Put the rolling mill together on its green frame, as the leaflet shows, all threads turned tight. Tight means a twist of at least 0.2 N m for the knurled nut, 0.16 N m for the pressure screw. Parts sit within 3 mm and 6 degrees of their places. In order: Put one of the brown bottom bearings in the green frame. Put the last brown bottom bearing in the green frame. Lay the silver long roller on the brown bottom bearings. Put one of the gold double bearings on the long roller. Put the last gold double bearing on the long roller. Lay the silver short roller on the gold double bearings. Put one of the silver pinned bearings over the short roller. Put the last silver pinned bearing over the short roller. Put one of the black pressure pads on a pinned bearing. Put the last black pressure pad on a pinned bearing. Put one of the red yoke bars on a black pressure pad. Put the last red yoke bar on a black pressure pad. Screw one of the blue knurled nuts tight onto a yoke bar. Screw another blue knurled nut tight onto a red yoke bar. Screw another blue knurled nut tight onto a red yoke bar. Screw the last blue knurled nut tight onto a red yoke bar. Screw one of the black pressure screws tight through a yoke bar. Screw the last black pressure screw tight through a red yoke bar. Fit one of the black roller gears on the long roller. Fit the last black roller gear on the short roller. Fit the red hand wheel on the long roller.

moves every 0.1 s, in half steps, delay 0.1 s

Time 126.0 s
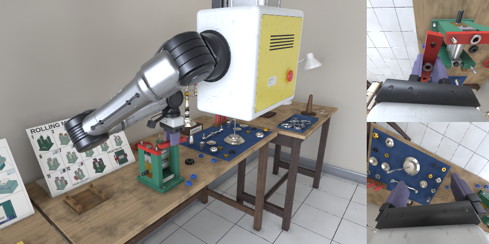C519 R560578578537593496488500401094e606483581 L488600483500600500437500577024e428565429

L504468528500462500500e492464539
L501468530500464500500e493464538
L501468530500464500500e493462538
L500470529500464500500e497472530
L497470530500464500500e497466530
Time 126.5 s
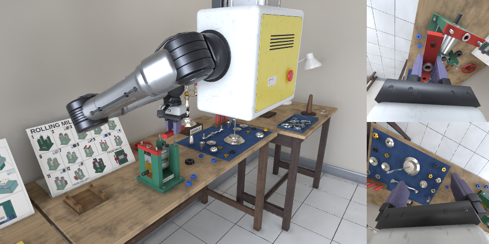C519 R560578578537593496488500401094e606483581 L489592491500600500414500551024e426555440

L496472532500462500500e495464530
L494474534502462501500
L494474534502464501500
L492478533500464500500e502484520
L487482536500464500500e496468520
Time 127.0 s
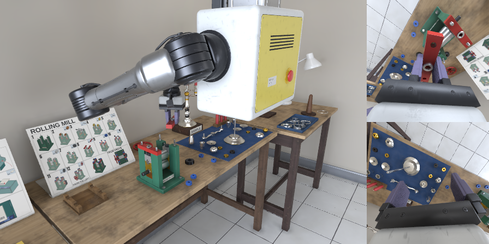C519 R560578578537593496488500401094e606483581 L488585499500600500402500520024e426549447

L483486537500464500500e497468518
L479490535500462500500
L478498533500462500500
L476504530502464501500
L481514521502464501500
